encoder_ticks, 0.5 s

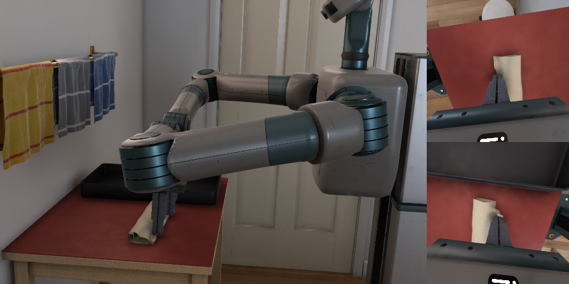R joints 90 29 -104 115 80 -77 -2, 528 -91 15, 5 0 -100, -100 0 -5, 1. L joints 81 25 -93 112 77 -87 -1, 532 54 16, 6 0 -100, 100 1 6, 2. Torso joints 627. Base. Camera 272 1220 539, 10 -97 -23, -99 -11 3
3071,2374,862,3358,2962,1174,2025,1,2974,2329,989,3324,2920,1062,2034,2,627,0,0,2048

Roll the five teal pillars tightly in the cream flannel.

3071,2374,862,3357,2962,1174,2024,0,2973,2330,989,3324,2920,1062,2033,1,627,0,0,2048
